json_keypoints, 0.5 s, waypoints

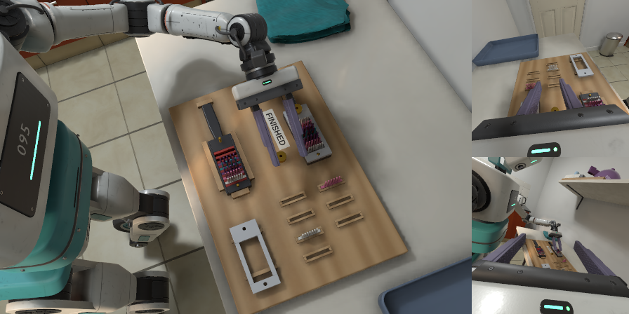R 290 -302 332, 27 96 -7, 93 -24 27, 128. L 548 46 115, 22 -81 -54, -97 -26 0, 47. Camera 486 -292 849, -6 43 -90, 99 -7 -10
{"right": {"points": [258.6, -417.2, 340.2, 221.3, -284.2, 312.0, 359.5, -319.5, 351.5]}, "left": {"points": [521.7, 142.9, 180.6, 515.3, 36.8, 115.4, 580.4, 54.5, 115.2]}}

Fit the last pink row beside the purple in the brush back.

{"right": {"points": [258.3, -417.3, 340.1, 221.3, -284.2, 312.0, 359.4, -319.7, 351.5]}, "left": {"points": [605.5, 111.3, 150.1, 601.3, 5.6, 84.2, 666.1, 24.2, 84.7]}}
